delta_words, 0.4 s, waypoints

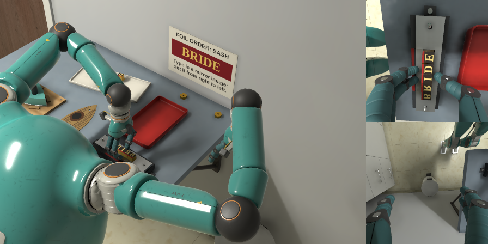R 174 987 870, 0 100 0, -80 0 61, 126, tips 0 -75 146, 12 74 147, -12 74 147. L -167 1164 1096, -1 100 -1, 61 2 80, 30, tips 0 23 144, 12 -24 146, -12 -24 146. Base. Camera 1207, 2 68 73, 100 -3 0

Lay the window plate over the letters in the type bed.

R away 1 tipaway 0 L down 1 tipaway 0 open 15t500511502i500491500m500491500 B500500500
